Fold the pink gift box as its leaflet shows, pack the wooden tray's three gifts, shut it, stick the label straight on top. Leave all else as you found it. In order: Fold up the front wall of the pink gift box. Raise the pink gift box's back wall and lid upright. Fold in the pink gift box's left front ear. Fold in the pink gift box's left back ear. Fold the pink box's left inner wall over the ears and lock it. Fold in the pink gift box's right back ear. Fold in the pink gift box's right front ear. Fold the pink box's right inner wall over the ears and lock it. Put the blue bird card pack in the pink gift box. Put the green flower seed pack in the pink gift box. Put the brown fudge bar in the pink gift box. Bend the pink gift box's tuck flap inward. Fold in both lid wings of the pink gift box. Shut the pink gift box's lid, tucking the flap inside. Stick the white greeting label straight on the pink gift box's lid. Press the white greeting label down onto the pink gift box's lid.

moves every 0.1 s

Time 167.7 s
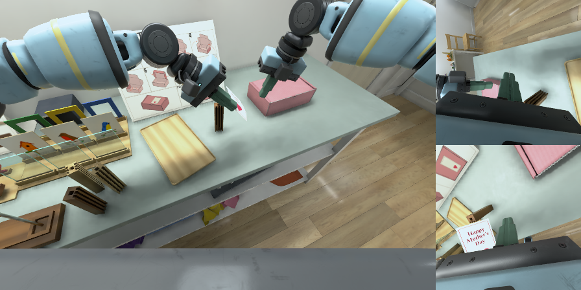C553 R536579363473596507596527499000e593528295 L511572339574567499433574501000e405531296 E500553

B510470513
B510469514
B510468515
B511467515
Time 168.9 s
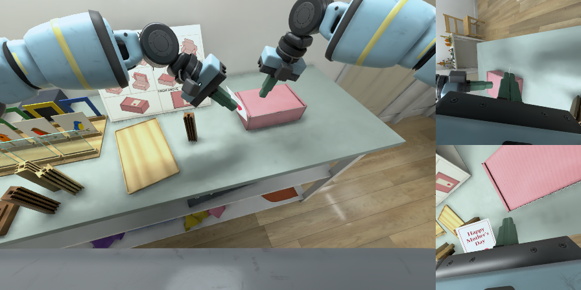C553 R536579363473596507596527499000e592528295 L511572339574567499433574501000e404531296 E500553

B513459518
B513459518
B513460518
B513460518
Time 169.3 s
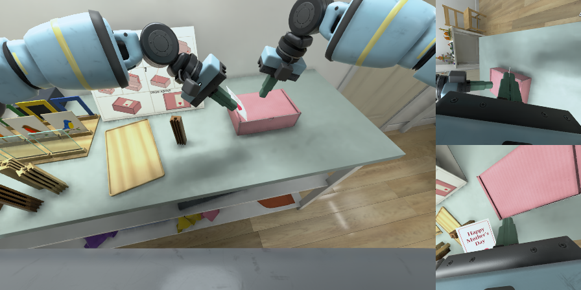C553 R536579363473596507596527499000e592528295 L511572339574567499433574501000e404531296 E500553

B513460518
B513461518
B513462517
B513462517
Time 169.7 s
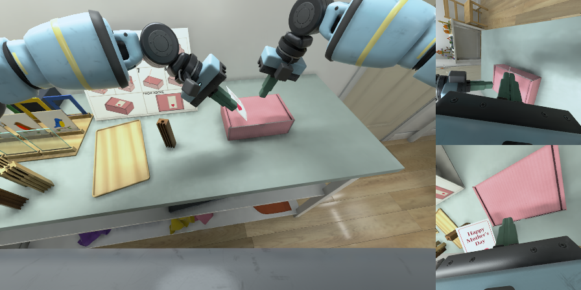C553 R536579363473596507596527499000e592528295 L511572339574567499433574501000e404531296 E500553

B512462517
B512464517
B511465516
B511466515
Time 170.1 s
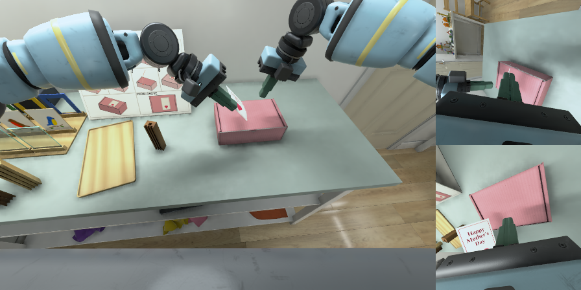C553 R536579363473596507596527499000e593528295 L511572339574567499433574501000e404531296 E500553

B510467514
B510469514
B510471513
B509473512
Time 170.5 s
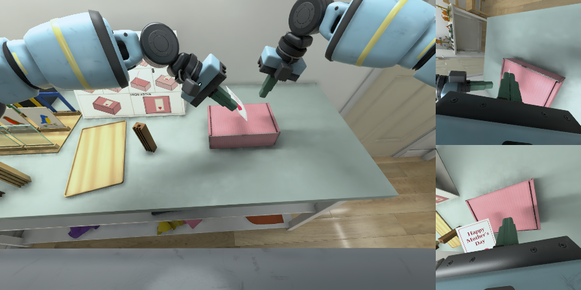C553 R536579363473596507596527499000e593528295 L511572339574567499433574501000e404531296 E500553

B508474512
B507476511
B507478510
B507480509
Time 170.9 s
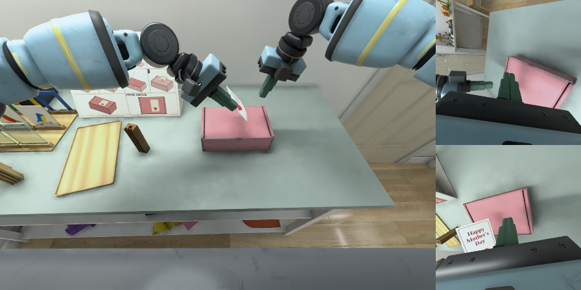C553 R536579363473596507596527499000e593528295 L511572339574567499433574501000e405531297 E500553

B506481509
B505483507
B504486506
B504489505
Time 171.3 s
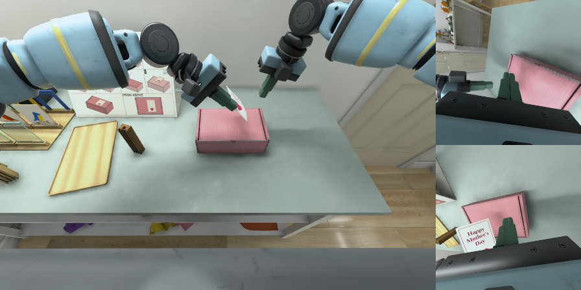C553 R536579363473596507596527499000e593528296 L511572339574567499433574501000e405531297 E500553

B503491504
B502493503
B501495503
hold
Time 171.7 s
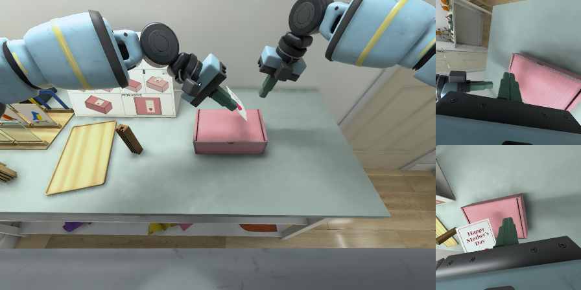C553 R536579363473596507596527499000e594528296 L511572339574567499433574501000e405531297 E500553

hold
L500502500
L505509502500498500500
L511519504500497500500
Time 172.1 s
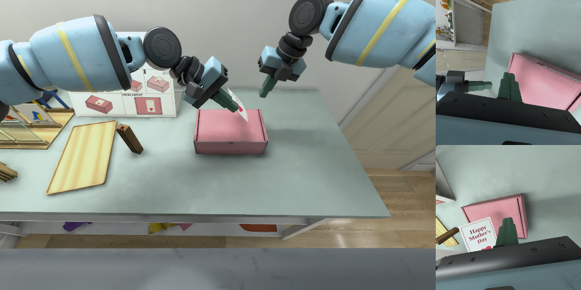C553 R536579363473596507596527499000e594528296 L513574339574567500433574500000e406532297 E500553

L515527506500496500500
L515530506500495500500
L508525504
R499501500 L500519501500498500500e502505501
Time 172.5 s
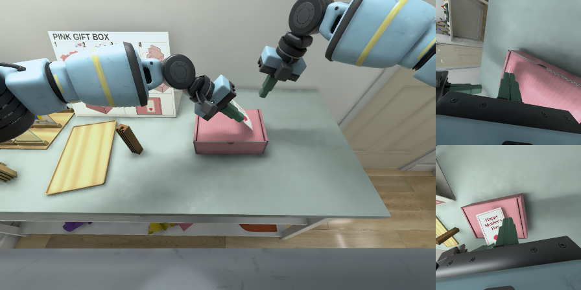C553 R536579363473596507596527499000e594528296 L517586341574567504433574496000e411537299 E500553

R491506500500500502500 L494517499
R482513501499500504500 L492516498
R473521502499500507500 L490516498
R467526502499500508500 L490513498
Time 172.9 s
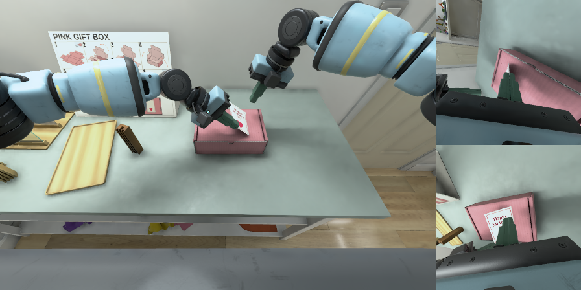C553 R527586364466594506594534499000e591532298 L514593341574567505433574495000e409540298 E500553

R470524501500500507500 L491513498
R477517501500499506500 L492513499
R488508501 L494512500
R496503500500500501500 L496511500
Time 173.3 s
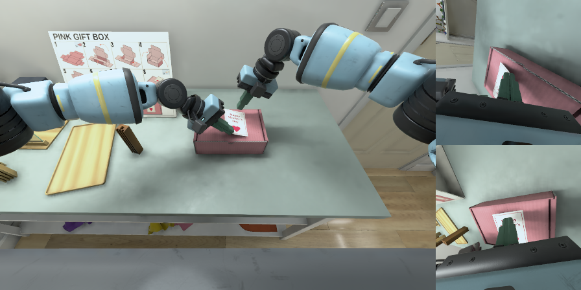C553 R519592364460591505591540500000e586538299 L511598340574567505433574496000e406543297 E500553

R500500500 L497506501
L499502500
L500500500
hold
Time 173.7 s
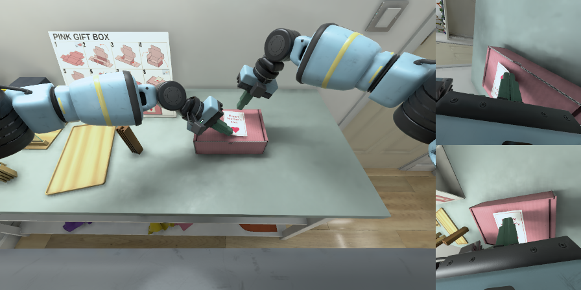C553 R519593364460591506591540499000e586538299 L510599340574567505433574496000e406545297 E500553

hold
hold
hold
L501500500
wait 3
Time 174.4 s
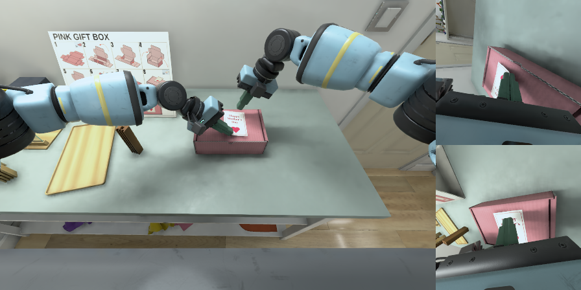C553 R519593364460591506591540499000e587538299 L510599340574567505433574496000e406544297 E500553

R497507500e497500501 L501500499
R494513499
R493515499 L501500499
R495514499
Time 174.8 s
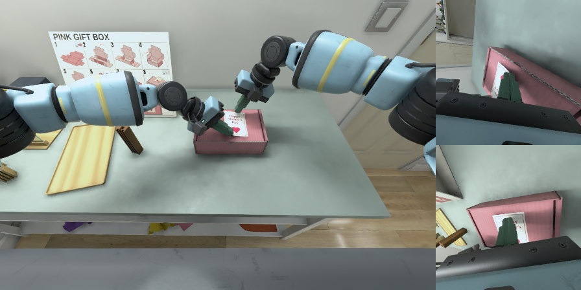C553 R517597364460591505591540499000e585540300 L511599340574567505433574495000e406544297 E500553

R497512500
R499509500
R500506500
hold
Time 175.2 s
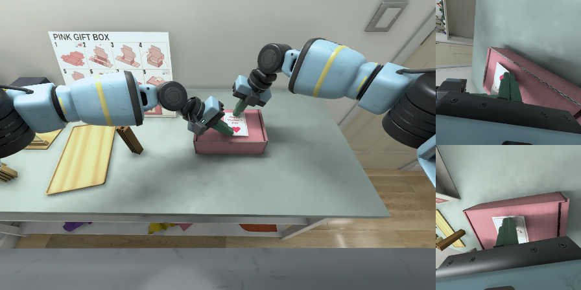C553 R516600364460591506591541500000e584542300 L511599340574567505433574496000e406544297 E500553

R500504500
hold
hold
L501499500
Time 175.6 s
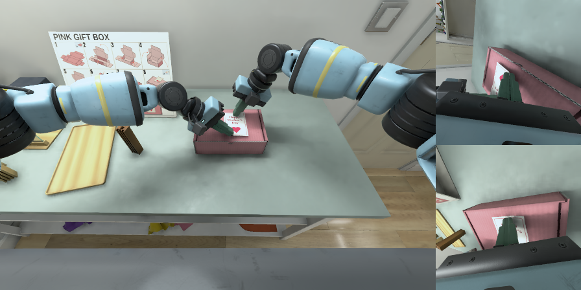C553 R516600364460591506591541500000e584542300 L511599340574567505433574496000e406544297 E500553

L502498500500500500514
L503497500
L502497500
L494493500
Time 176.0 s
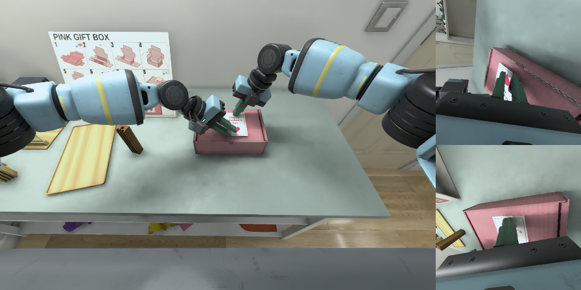C553 R516600364460591506591541500000e584542300 L512598340574567505433574496014e407544297 E500553

L486489500
L480487499e483492493
L476483498e481490492
L470477497e475488488
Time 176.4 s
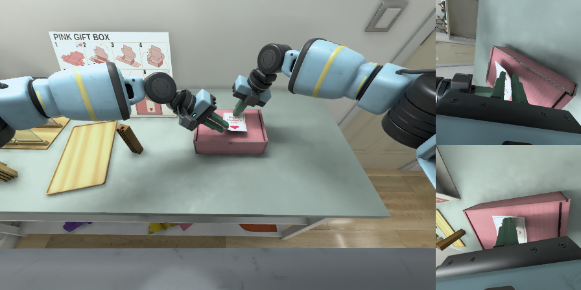C553 R516600364459591506591541500000e584542300 L504593340574567505433574496014e400541295 E500553

L463472496500501501540e471485484
L457473495500502506540
L454477494500503511537
L453483494499503515500
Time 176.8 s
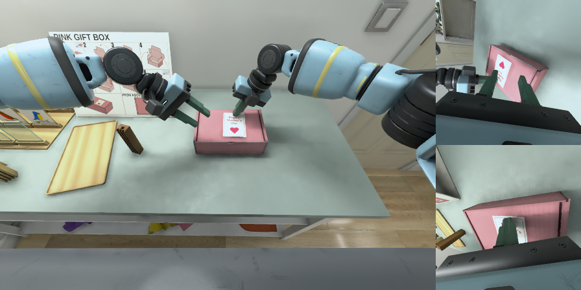C553 R516600364459591506591541500000e584542300 L486582338569573504427569497051e388533287 E500553

L453487495499504516500e486476487
L459490496499503515500
L468493497499502512500
L483497499499502507500
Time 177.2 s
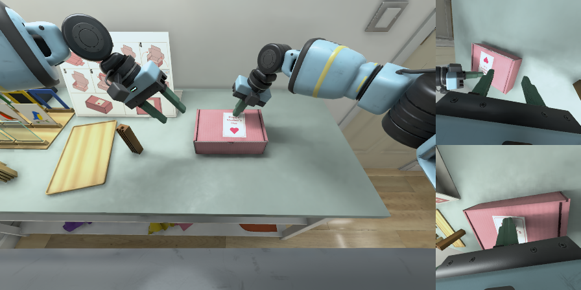C553 R516600364459591506591541500000e584542300 L469576335552585500415552500060e383525282 E500553

L494499501500501503500
hold
hold
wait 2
L500501501
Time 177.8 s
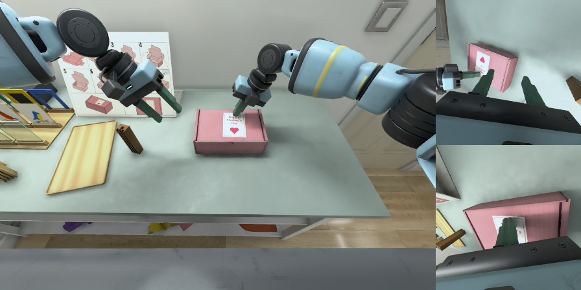C553 R516600364459591506591541500000e584542300 L467576335550587500413550501060e383524282 E500553

hold
L500501501
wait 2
R501504500500499500500
R501504500500497500500
R501504500500497500500
